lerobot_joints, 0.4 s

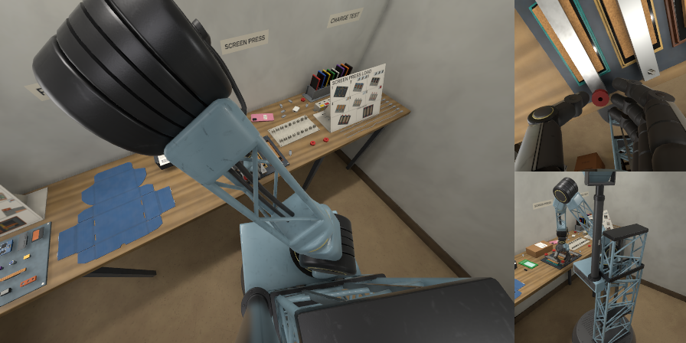R joints -72 33 -53 138 56 33 73, 445 187 62, 1 1 -100, -16 -99 -1, 37, tips 0 -32 176, 30 29 178, 0 29 178, -30 29 178. Torso joints 489. Base. Camera 8 194 805, 52 -7 -85, -14 -99 0
{"j1.pos": -72.1, "j2.pos": 33.1, "j3.pos": -53.4, "j4.pos": 138.1, "j5.pos": 55.5, "j6.pos": 32.7, "j7.pos": 72.5, "grip.pos": 25, "thumb_x.pos": 0.0, "thumb_y.pos": -31.5, "thumb_z.pos": 175.9, "index_x.pos": 30.3, "index_y.pos": 29.0, "index_z.pos": 178.2, "middle_x.pos": 0.0, "middle_y.pos": 29.3, "middle_z.pos": 178.1, "ring_x.pos": -30.3, "ring_y.pos": 29.0, "ring_z.pos": 178.2, "t1.pos": 488.5, "forward.pos": 0.0, "left.pos": 0.0, "turn_left.pos": 0.0}

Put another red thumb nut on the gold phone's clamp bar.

{"j1.pos": -74.9, "j2.pos": 31.5, "j3.pos": -57.8, "j4.pos": 137.7, "j5.pos": 51.5, "j6.pos": 35.0, "j7.pos": 75.0, "grip.pos": 25, "thumb_x.pos": 0.0, "thumb_y.pos": -31.7, "thumb_z.pos": 176.3, "index_x.pos": 30.3, "index_y.pos": 29.6, "index_z.pos": 178.0, "middle_x.pos": 0.0, "middle_y.pos": 29.3, "middle_z.pos": 178.0, "ring_x.pos": -30.3, "ring_y.pos": 29.6, "ring_z.pos": 178.0, "t1.pos": 489.7, "forward.pos": 0.0, "left.pos": 0.0, "turn_left.pos": 0.0}
